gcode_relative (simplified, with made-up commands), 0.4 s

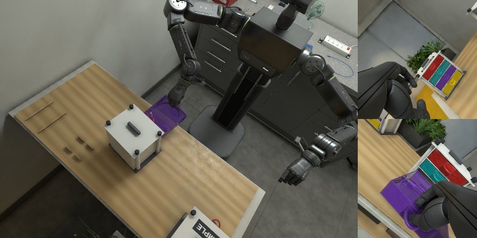R 523 -185 134, 3 3 -100, 100 4 3, 4, tips 13 32 104, 18 49 106, 4 48 106, -10 46 102, -23 44 92. L 594 353 257, 52 -2 -86, -82 30 -50, 15, tips 14 -20 90, 14 -59 92, 6 -37 62, -8 -34 55, -18 -33 50. Base. Camera 1061 98 1010, -47 -22 -85, -61 78 14

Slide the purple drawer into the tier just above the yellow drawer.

T1 G91 G1 X13.5 Y-0.3 Z0.5 A0.2 B0.4 C-0.3 S0.0
T1 M100 (thumb) -1.6 -0.8 -0.5
T1 M100 (little) 0.3 -1.4 -0.4
T2 G91 G1 X0.0 Y0.0 Z0.0 A0.0 B0.0 C0.0 S14.9
